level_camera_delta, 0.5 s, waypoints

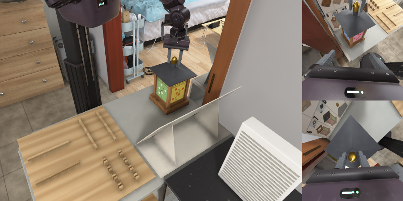R 133 553 895, 0 100 0, -98 0 18, 38. L 146 547 1109, -3 76 -64, -100 0 5, 110. Base. Camera 814, 3 67 74, 100 -4 0

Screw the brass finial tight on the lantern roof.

R500501500501393500462 L500500500 B500500500
